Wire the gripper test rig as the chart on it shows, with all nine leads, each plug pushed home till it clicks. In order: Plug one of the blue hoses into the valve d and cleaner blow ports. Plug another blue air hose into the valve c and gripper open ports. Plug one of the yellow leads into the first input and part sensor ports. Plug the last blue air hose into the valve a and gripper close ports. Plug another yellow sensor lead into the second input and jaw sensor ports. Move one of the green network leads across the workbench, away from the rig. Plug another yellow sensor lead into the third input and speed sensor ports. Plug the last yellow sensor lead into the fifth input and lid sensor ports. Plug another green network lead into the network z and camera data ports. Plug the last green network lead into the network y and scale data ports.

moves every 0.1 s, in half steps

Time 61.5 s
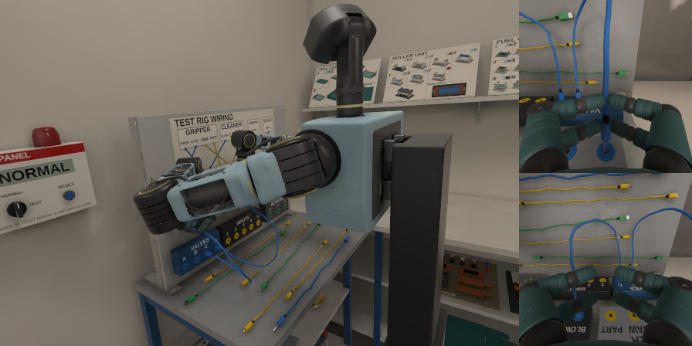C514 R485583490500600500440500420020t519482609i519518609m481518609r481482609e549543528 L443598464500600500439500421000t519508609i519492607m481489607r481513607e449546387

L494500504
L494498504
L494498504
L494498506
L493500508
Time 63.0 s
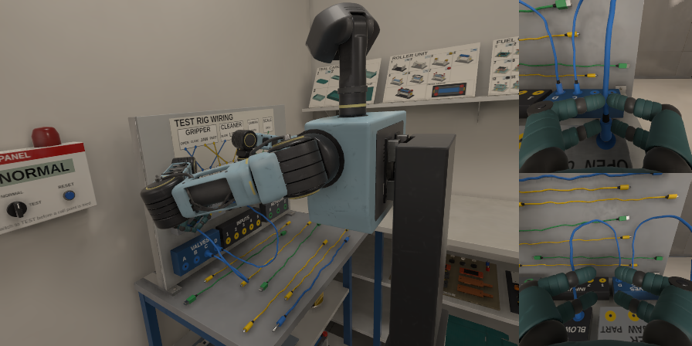C514 R485583489499600500440500420020t519482609i519518609m481518609r481482609e549543528 L437599467499600500439500421000t519508609i519492607m481489607r481513607e450546392

L483500513
L486498510
hold
L488500511
hold
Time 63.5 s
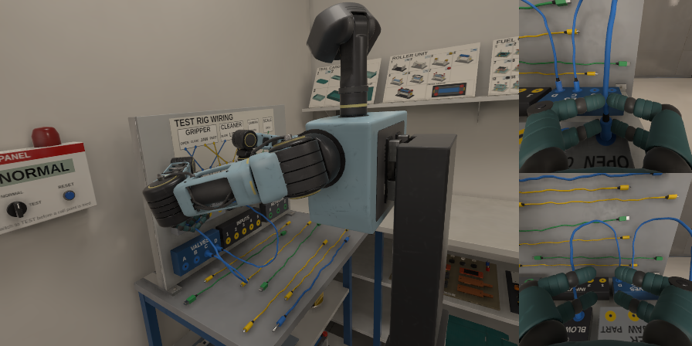C514 R485583489499600501440500420020t519482609i519518609m481518609r481482609e549543528 L436598468499600500439500421000t519508609i519492607m481489607r481513607e450546394

hold
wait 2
R511512510498508499500t500498500i500502500m500502500r500498500 L497500503i500518484m500518484r500481484
R528522518498518499500 L503498497500500500500t500492492i500511490m500512490r500487489
R549534530498530499500 L505498498t500504498i500498499m500500498r500498498
R568542536500540500500 Lt500511500i500489502m500492502r500506501
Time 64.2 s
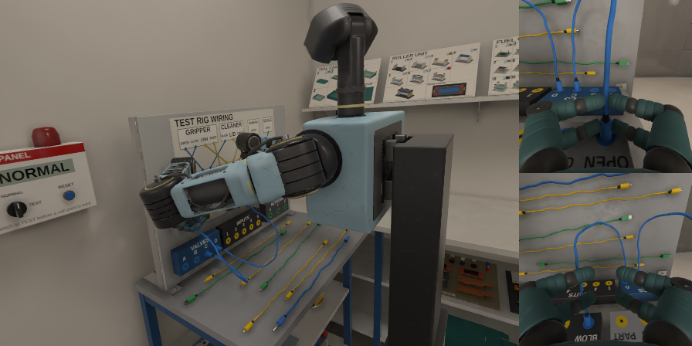C514 R489586492499600500432499427023t519480609i519520609m481520609r481480609e553545530 L437599468498600501439500421004t519511608i519491606m481488607r481514608e450546392

R582546537501546498500 Lt500512501i500487503m500491502r500508502
R588548539501550498500 L505494498i500488503m500491502r500508502
R591548538501550498500 L509476493t500503500i500495501m500496501r500504501
R590550540500550500500 L517456487r500501500
R588550539500550500500 L541446468t500499500r500499500
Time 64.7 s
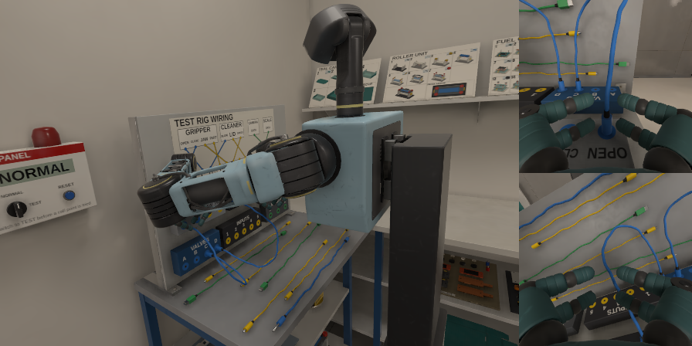C514 R504595500499600500413499450023t519480609i519520609m481520609r481480609e572549536 L437596468499600501439500421025t519521609i519479609m481479609r481521609e449545391

R587552541501550498500 L565446446500498500500
R587550543501550498500 L584460430500490500500e489494439
R585550542501550498500 L591478422498480499500e493498436
R585550542501550498500 L581500425499468497500
R585552542501550498500 L569516431499460497500
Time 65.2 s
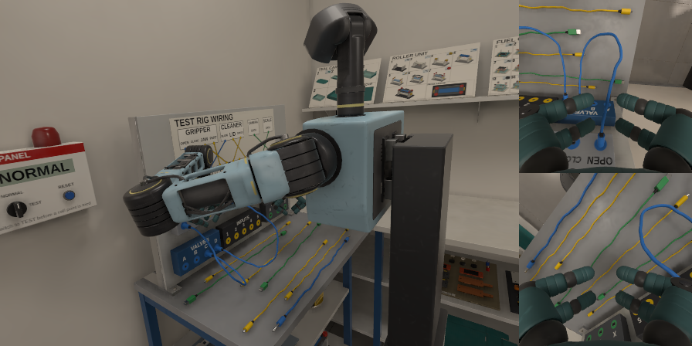C514 R523607509500600500401500487023t519480609i519520609m481520609r481480609e593548537 L453589455497600501448500414025t519520609i519479609m481479609r481520609e447544380

R584552544500550500500 L558526438499454497500
R585550547500550500500 L552530442499452497500
R585550547500550500500 L549532443499452497500
R586550545500550500500 L549532443499452497500
R586550545500550500500 L549532443499452497500
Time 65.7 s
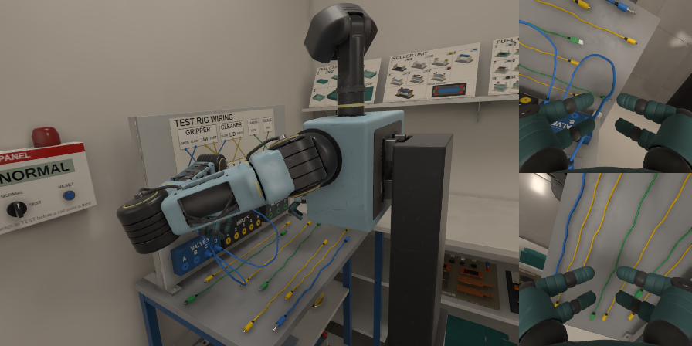C514 R540617519500600500402500522024t519480609i519520609m481520609r481480609e611542534 L464595443498600500478500402025t519520609i519479609m481479609r481520609e449547370

R585550547501550498500 L549532445499450497500
R585548547501550498500 L547532444501450498500
R582548545501548498500 L547532444501452498500
R569540539500540500500 L547532444500452500500
R555530532502530501500 L547532444498452499500
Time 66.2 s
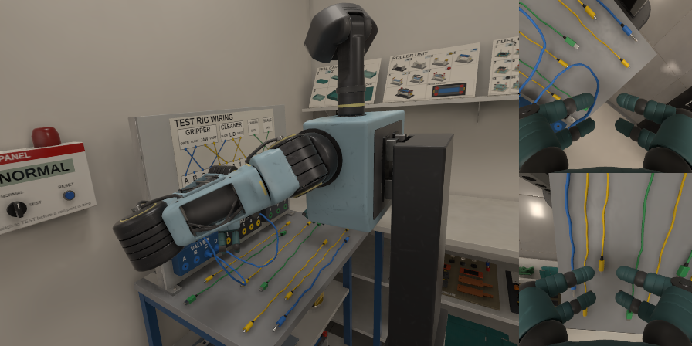C514 R555627528500600500414500551024t519480609i519520609m481520609r481480609e621534530 L473601433498600500512501401025t519520609i519479609m481479609r481520609e451550360

R534518518502518501500 L545532444498452499500
L543534443501452498500
R506502500500504500500 L543548443501452498500
L542560447501452498500
L534562457499452497500
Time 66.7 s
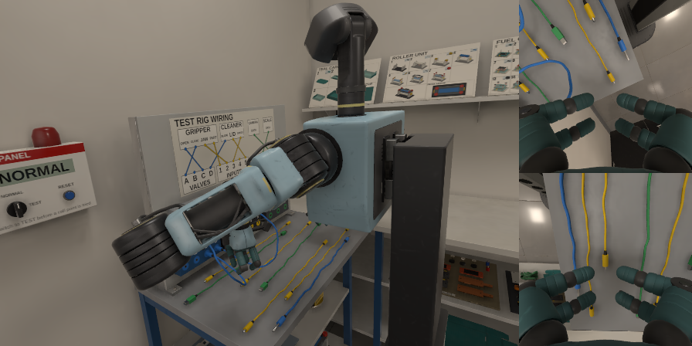C514 R558629530500600500418500557024t519480609i519520609m481520609r481480609e623532529 L481609423499600500542500409025t519520609i519479609m481479609r481520609e455553352

R501498498 L523554472500452500500e513512481
L509546486500452500500
L501544496500452500500
L497552501500452500500
L497560503500454500500
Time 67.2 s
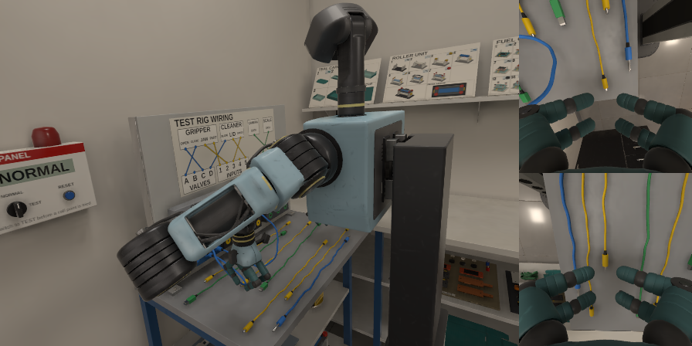C514 R558629530500600500418500557024t519480609i519520609m481520609r481480609e623532529 L483621420500600499572499430025t519520609i519479609m481479609r481520609e457556350

L497558501500462500500
L498548499502472501500
L498530499502482501500
hold
hold
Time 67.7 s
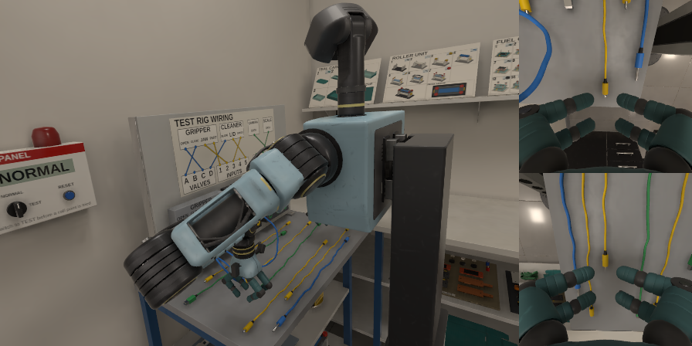C514 R558629530500600500418500557024t519480609i519520609m481520609r481480609e623532529 L483629421500600499582500443025t519520609i519479609m481479609r481520609e459560350

hold
hold
R498522495 L504522501
R495550490 L506550506
R493584485 L509584512
R490606482 L509604516
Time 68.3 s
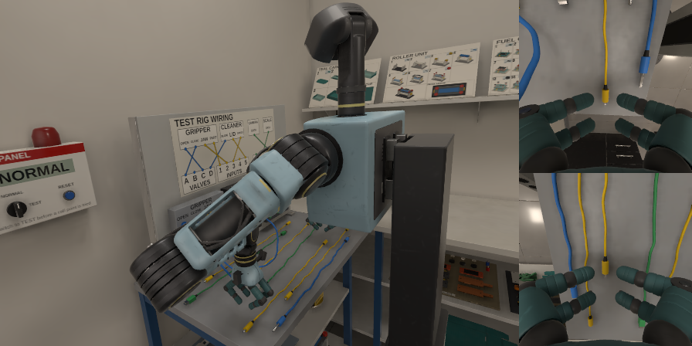C514 R557637529500600500418500557024t519480609i519520609m481520609r481480609e620536530 L483637422500600499582500443025t519520609i519479609m481479609r481520609e460563352

R491604484 L509604512
R496590488 L506590506e513532524
R500566494 L504568501
R502548494 L503548497
R501528496 L501528496
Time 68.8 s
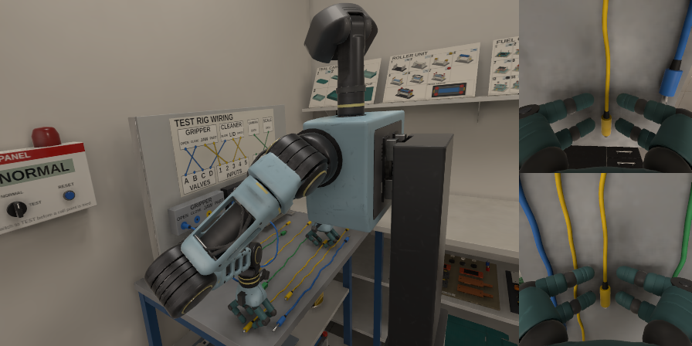C514 R556653527500600500418500557024t519480609i519520609m481520609r481480609e614547531 L484653424500600499582500443025t519520609i519479609m481479609r481520609e463569357

L501514496
hold
Lm500501500
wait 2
R501504498t500505500i500495500m500495500r500505500 L501506498t500496500i500505500m500505500r500495500
R501508498 L500508500
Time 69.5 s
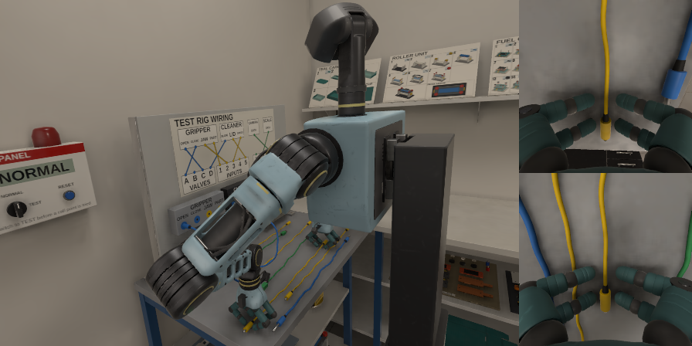C514 R556654527500600500417500556019t519483609i519518609m481518609r481482608e614548531 L484654424500600500582500443020t519518608i519482608m481482608r481518609e463570357

L500510500t500496501
R502510501t500504501i500496501m500496501r500504501 L500510500t500496501i500504501m500504501r500496501
Rt500504501i500496501m500496501r500504501 Lt500496501i500504501m500504501r500496501
Rt500504501i500496501m500496501r500504501 L498510499t500496501i500504501m500504501r500496501
Rt500504501i500496501m500501501r500499501 Lt500496501i500504501m500499501r500501501
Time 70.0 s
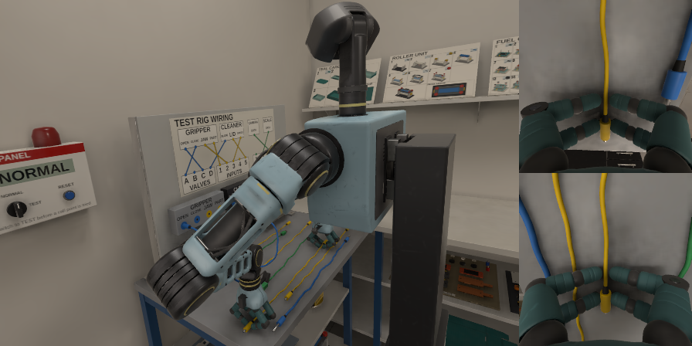C514 R556654527500600500417500556006t519489608i519512608m481513608r481487608e614549531 L485654424500600500582500443007t519511608i519488608m481487608r481513608e463570357

Rt500504501i500496501m500502501r500498501 Lt500496501i500504501
Rt500504501i500496501 Lt500496501i500504501
Rt500504501i500496501 Lt500496501i500504501
Rt500499501i500500501m500500501r500500501 Lt500496501
Rt500505496i500492494m500491495r500509495 Lt500498499i500504498m500504498r500496498
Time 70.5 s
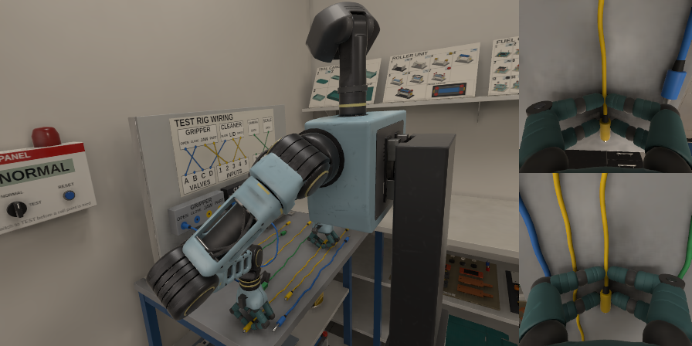C514 R556654527499600500417499557001t519492608i519510608m481514608r481486608e614548531 L485654424500600500582500443000t519507609i519491608m481486608r481514608e463570357

Rt500510492i500484487m500483488r500516488 Lt500493494i500512491m500513492r500487492
R500506500t500513488i500480481m500480482r500520482 L498508499t500489489i500519483m500519484r500481484
R500494500i500481483m500481484r500518484 L498494499t500488489i500519482m500519483r500481483
R500476500t500512490 L498478499i500518483m500518484
R498454499i500483484 L500454500t500489491i500516485r500482484
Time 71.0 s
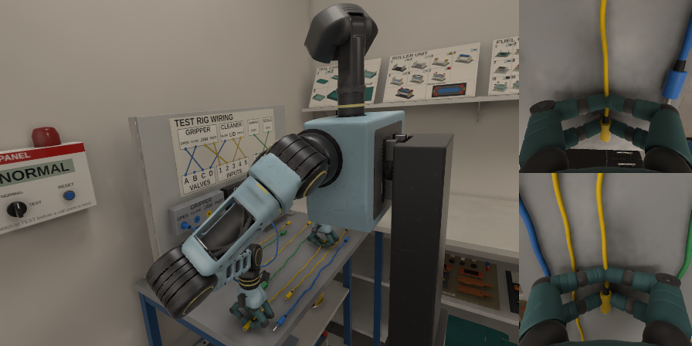C514 R556653528500600500417500557000t519494606i519506606m481512607r481489607e614548531 L484653424500600500582500443000t519506606i519494606m481489607r481511607e463570357

R499436496i500484485 L503438499i500516486
R501434492 L504436499
R500444494 L504444499
R499462497 L504464501
L502480501
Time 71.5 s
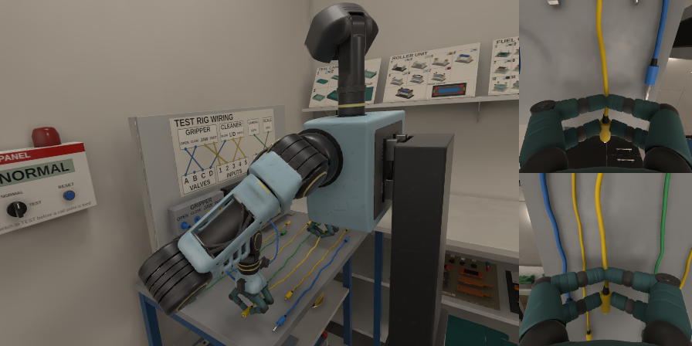C514 R556642527500600500417500557000t519494606i519505606m481512607r481489607e617542531 L485642424500600500582500443000t519506606i519495606m481489607r481511607e461566355

hold
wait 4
Lm500518484
L501502498
hold
hold
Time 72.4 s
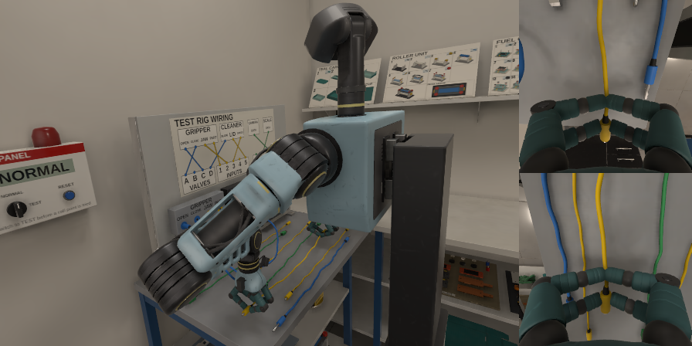C514 R556642527500600500418500557000t519494606i519505606m481511607r481489607e618541531 L485642424500600499582500443000t519506606i519495606m481489607r481511607e461566355

hold
R500478494500492500500 L503484499500508500500
R499454491500484500500 L504468499500518500500
R498420489502472501500 L508444503500530500500i500516485r500481484
R498396487502464501500r500518484 L512428502500538500500
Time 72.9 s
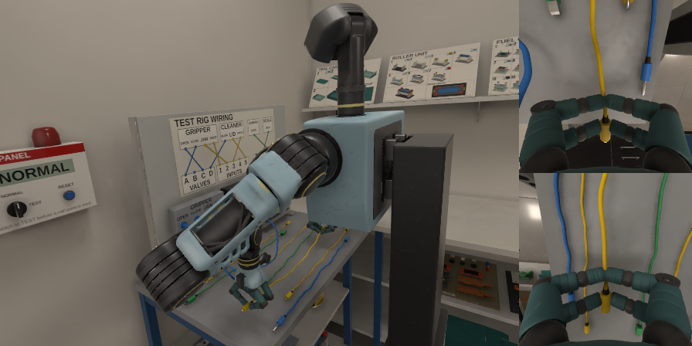C514 R556638526500600500415500552000t519495606i519505606m481511607r481489607e619538530 L485639425500600500579500439000t519506606i519495606m481489607r481511607e460565355

R498378482503458499500 L514414503500544500500
R496374482501456498500 L515412501500548500500e477468511
R485380482501454498500 L511418498500550500500m500519484
R472392484500454500500 L506428494498550499500
R448414484500452500500 L498442489498550499500
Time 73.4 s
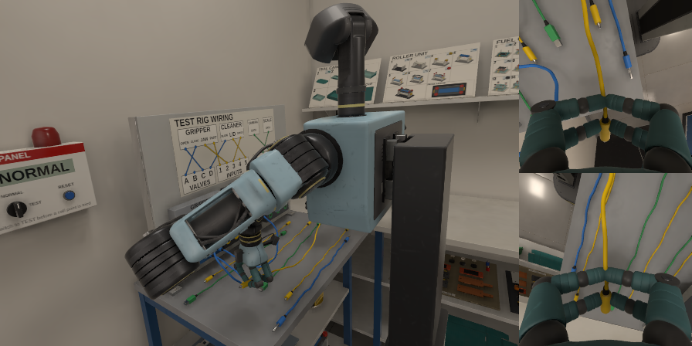C514 R554614524499600502403499526000t519495606i519505606m481511607r481489606e625529528 L488623425499600500557501418000t519506606i519495606m481488607r481511607e456559356

R426432483500452500500 L488450485498548499500t500489491
R404448477500452500500e424562541 L478440497500548500500
R392454471502452501500e400570544 L468422512500548500500
R385458466502452501500e384564542 L460412529500548500500
R382460461502452501500 L456414540498548499500
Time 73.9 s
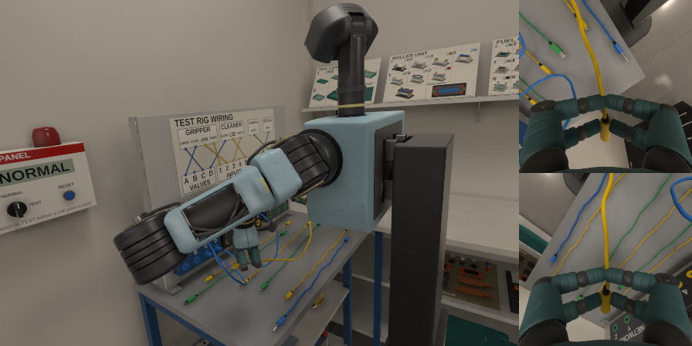C514 R536601519499600502400499490000t519495606i519505606m481512607r481489606e611539534 L483608426499600500523500403000t519505606i519495606m481489607r481511607e453552355

R383464459502452501500 L454426547498548499500
R385468454502452501500 L453438549498548499500
R386472450502454501500 L453446549500550500500
R388476446502454501500 L452452551500550500500
R388480446501454503500 L450456552502548501500
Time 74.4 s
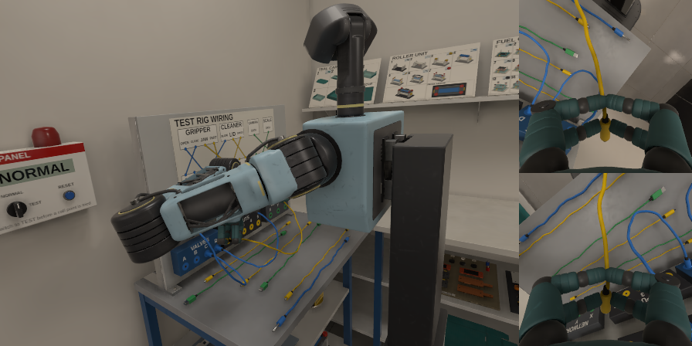C514 R512595510499600502409500459000t519495606i519505606m481512607r481489606e583548537 L473595436500600499489499401000t519505606i519495606m481489607r481511607e450547363

R388482446503454503500 L451462557502548501500
R388482446503454503500 L450464559502548501500
R386482445501454503500 L449466561502548501500
R386484445501454503500 L449468561500550500500
R391496447501456503500e394486452 L450470559502548501500
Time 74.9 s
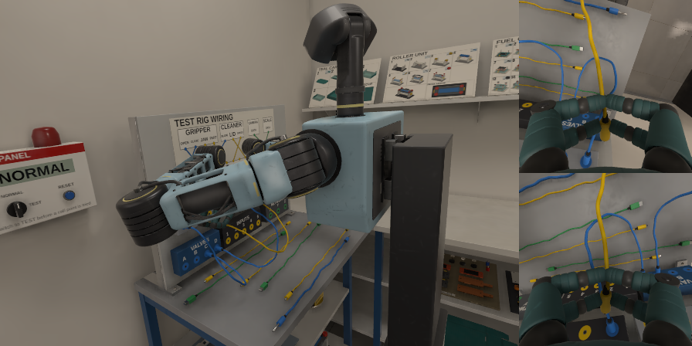C514 R489591499498600502427500432000t519495606i519505606m481512607r481489606e558549531 L463588448500600500456500410000t519505606i519495606m481489607r481511607e448545374

R411532456504462506500 L460476548501538503500
R438574470506472508500 L472482533501526503500
R467610484505482510500 L487490519501516503500
R489630496507492511500
R500640500507496511500
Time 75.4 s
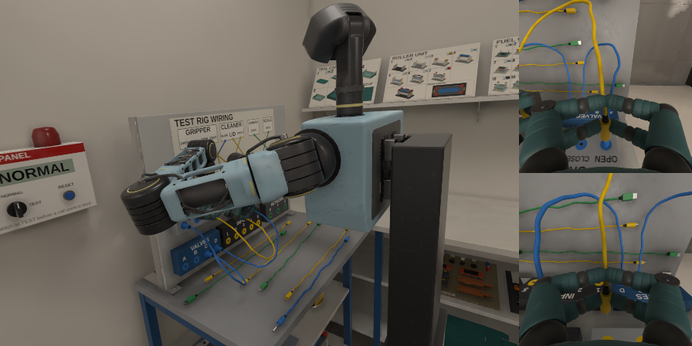C514 R476605493495600505441501419000t519495606i519505606m481512607r481489606e548553524 L456585454500600500440500420000t519505607i519495606m481489607r481511607e447543379

R503642503507498511500
R502636511506498508500
R498622523504498508500m500481483
R492592540
R490564554502500505500
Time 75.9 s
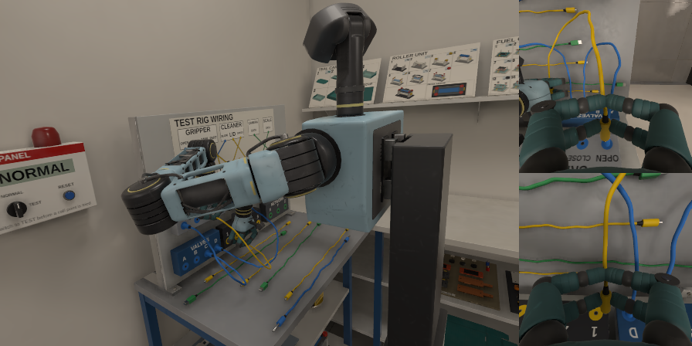C514 R475631496490599508443501418000t519495606i519505606m481512607r481489606e550562520 L456585454500600500440500420000t519505606i519495606m481489607r481511607e447543380

R483538554
R480522544
R484512528 L503498499
hold
hold
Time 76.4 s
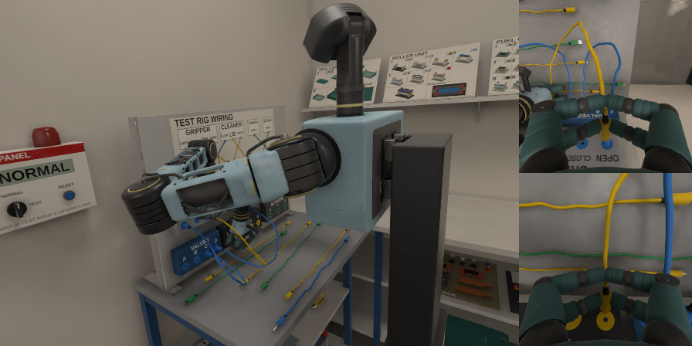C514 R471636504489599508442501418000t519495606i519505606m481512607r481489606e549563519 L456585454500600500440500420000t519505606i519495606m481489607r481511607e447543379

hold
hold
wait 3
Rt500511491 L504498501
hold
hold
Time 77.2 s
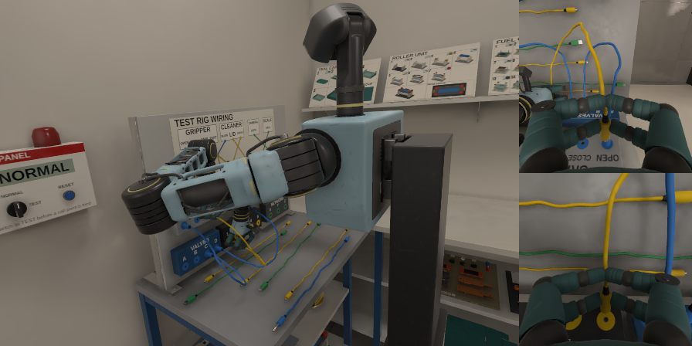C514 R471636504489599509442501418000t519495606i519505606m481512607r481489606e549563519 L456585455500600500440500420000t519505606i519495606m481489607r481511607e447542380

L503498499
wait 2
R500498500
R497498503
R492498504
R492498506
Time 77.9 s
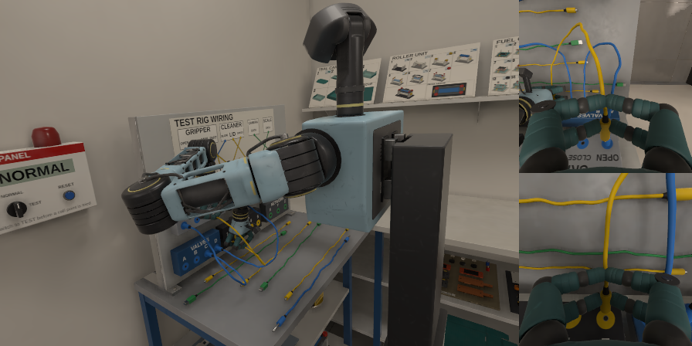C514 R470636505489599509442500418000t519495606i519505606m481512607r481489606e549563518 L456584455500600500440500420000t519505606i519494606m481489607r481511607e447542380

R490498505
R491498507
R492500506
R492500506
R494500504
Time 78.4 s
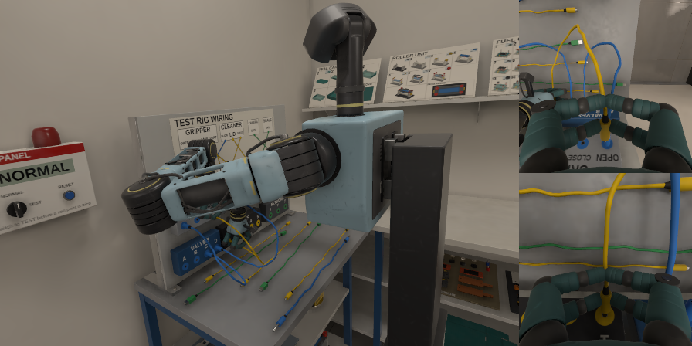C514 R468636506489599508442500418000t519495606i519505606m481512607r481489606e547563517 L456585455500600500440500420000t519505606i519495606m481489607r481511607e447542380

R494498504
R496496505
R495492507
R494492506
R491492507
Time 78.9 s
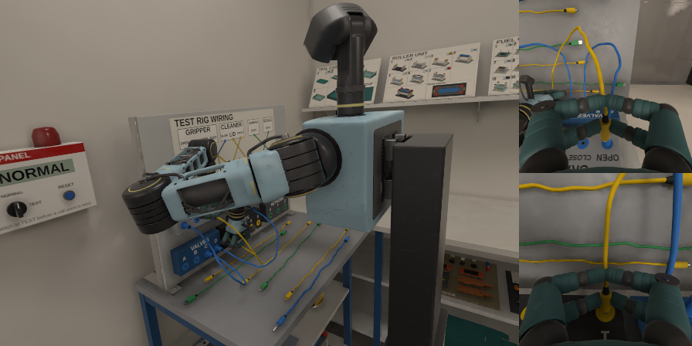C514 R467636507489599508442500418000t519495606i519505606m481512607r481489607e546562516 L457584454500600500440500420000t519505606i519494607m481489607r481511607e447542380

R488494509
R488494511
R486496510
R485496512
R485496514
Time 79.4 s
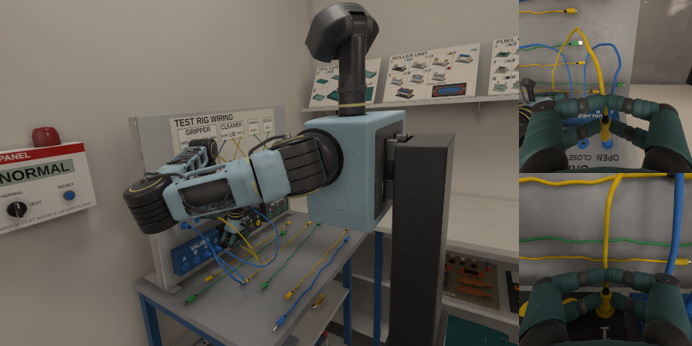C514 R466635508489599509442500418000t519495606i519505606m481511608r481489607e545562515 L457584454499600500440500420000t519505606i519494607m481489607r481511607e447542380

hold
hold
hold
hold
R497498501i500485486m500481483r500518484e496490505
R503498497t500506495i500490491m500486489r500513490e504494508
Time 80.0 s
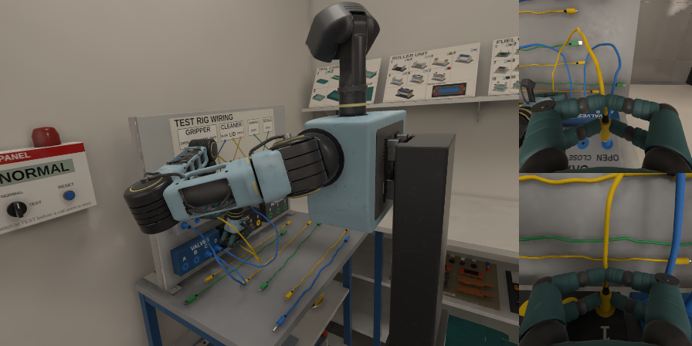C514 R465635508488599509442501418000t519495606i519505606m481511608r481489607e544562515 L457584454499600500440500420000t519505606i519494607m481489607r481511607e447543380

R505498498t500496500i500503499m500497497r500503498
Rt500488503i500512503m500505501r500494502
R503498497t500487503i500514504m500507501r500493502
R503494497t500488503i500514504m500507501r500493502
R512478491t500496501i500512503m500505501r500496501
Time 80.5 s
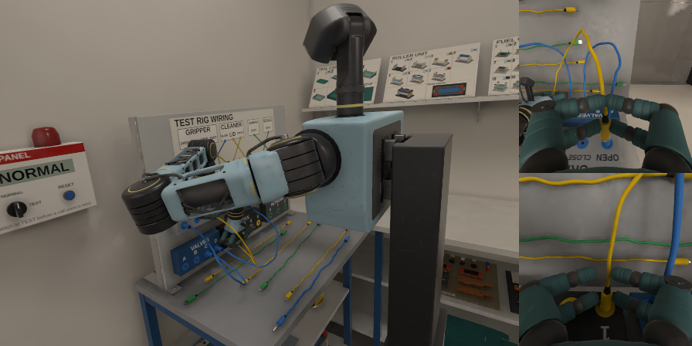C514 R465635508488599509442500418018t519482609i519516608m481518609r481483609e545561517 L456584455500600500440500420000t519505606i519494607m481489607r481511607e447543380

R521462482i500505501m500501500r500499500
R541456455495500496500t500501500i500499500
R555456432493502491500t500501500
R548436430489504488500m500499500
R531408443490504486500
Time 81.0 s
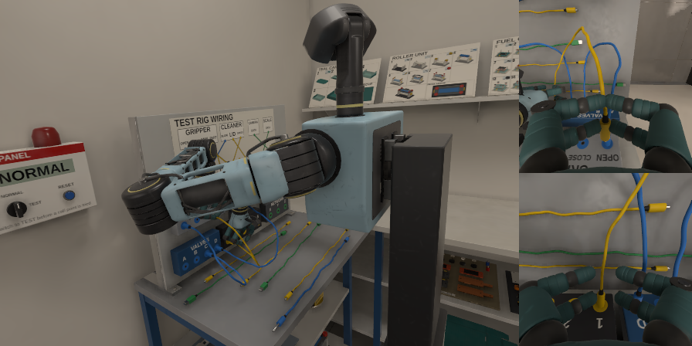C514 R472627499491599506442500419021t519482609i519519609m481519609r481481609e549560521 L456584455500600500440500420000t519505606i519494607m481489607r481511607e447543380

R514378467491504488500i500499500
R506362483e482446515
R505354493e483438517
R506354500
R523366514498500495500
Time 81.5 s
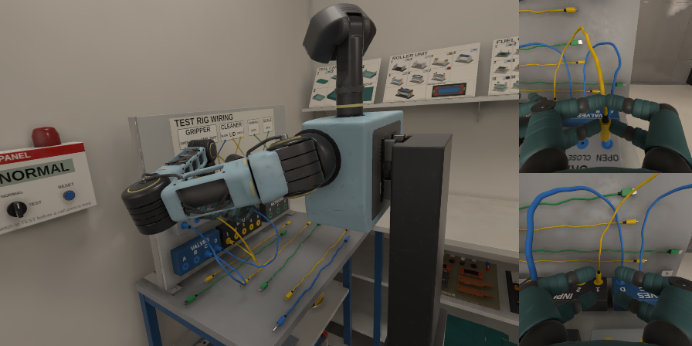C514 R474601495496600502440499420020t519482609i519518609m481518609r481481609e547550524 L456585455500600500440500420000t519505606i519494607m481489607r481511607e447543380

R544388532 L506498502
R574422555 L512502519
R597452574 L523506544e504498544
R611474588497500497500 L537512576500498500500i500517484
R618482592498500495500 L549516602
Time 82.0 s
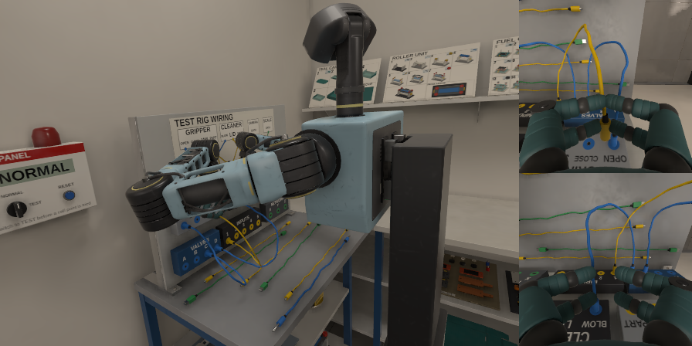C514 R487586505497600501440499420020t519482609i519518609m481518609r481481609e559545533 L459586460500600500440500420000t519505606i519495607m481489607r481511607e448543385

R618486592498500495500 L557518617
R613488588 L559520622m500519483
R597490574499500496500 L561520623
R576492554 L558522620
R548494532 L537532606
